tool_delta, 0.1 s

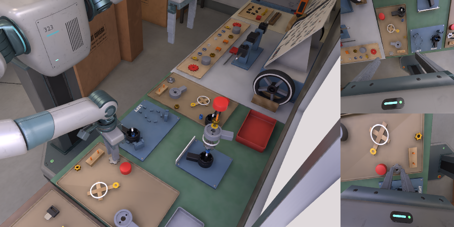R -178 797 516, 0 100 0, -65 0 76, 26. L 62 508 890, 0 100 0, -55 0 -83, 128. Base. Camera 1642, 3 74 67, 100 -4 0

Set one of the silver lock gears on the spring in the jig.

R500499515500500500500 B500500500
